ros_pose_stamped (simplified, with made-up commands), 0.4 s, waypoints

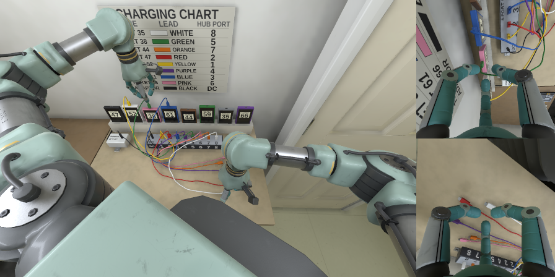R 324 104 47, 0 0 -100, -53 85 0, 21, tips 0 -18 133, 16 9 132, -16 9 132. L 408 548 217, 10 4 -99, -58 -81 -9, 26, tips 0 21 147, 18 -10 147, -18 -11 147. Base. Head 33 50. Camera 91 46 600, 54 35 -77, 55 -84 0
right_pose: {position: {x: 0.3236, y: 0.1037, z: 0.0473}, orientation: {x: -0.273, y: 0.962, z: 0.000, w: 0.000}}
right_gripper: {position: 0.0208}
right_thumb: {thumb_x: 0.0000, thumb_y: -0.0181, thumb_z: 0.1327}
right_index: {index_x: 0.0160, index_y: 0.0094, index_z: 0.1324}
right_middle: {middle_x: -0.0159, middle_y: 0.0094, middle_z: 0.1323}
left_pose: {position: {x: 0.4084, y: 0.5481, z: 0.2172}, orientation: {x: -0.950, y: 0.307, z: -0.040, w: 0.033}}
left_gripper: {position: 0.0262}
left_thumb: {thumb_x: 0.0000, thumb_y: 0.0214, thumb_z: 0.1472}
left_index: {index_x: 0.0179, index_y: -0.0105, index_z: 0.1469}
left_middle: {middle_x: -0.0182, middle_y: -0.0106, middle_z: 0.1466}
base: {forward: 0.0000, left: 0.0000, turn_left: 0.000}
head: {pan: 0.576, tilt: 0.873}

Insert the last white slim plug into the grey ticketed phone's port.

right_pose: {position: {x: 0.3219, y: 0.1062, z: 0.0233}, orientation: {x: -0.273, y: 0.962, z: 0.000, w: 0.001}}
right_gripper: {position: 0.0211}
right_thumb: {thumb_x: 0.0000, thumb_y: -0.0182, thumb_z: 0.1328}
right_index: {index_x: 0.0163, index_y: 0.0094, index_z: 0.1325}
right_middle: {middle_x: -0.0161, middle_y: 0.0096, middle_z: 0.1325}
left_pose: {position: {x: 0.3931, y: 0.4625, z: 0.2251}, orientation: {x: -0.851, y: 0.504, z: -0.144, w: 0.021}}
left_gripper: {position: 0.0256}
left_thumb: {thumb_x: 0.0000, thumb_y: 0.0213, thumb_z: 0.1472}
left_index: {index_x: 0.0178, index_y: -0.0105, index_z: 0.1467}
left_middle: {middle_x: -0.0179, middle_y: -0.0106, middle_z: 0.1465}
base: {forward: 0.0000, left: -0.0001, turn_left: 0.000}
head: {pan: 0.574, tilt: 0.873}
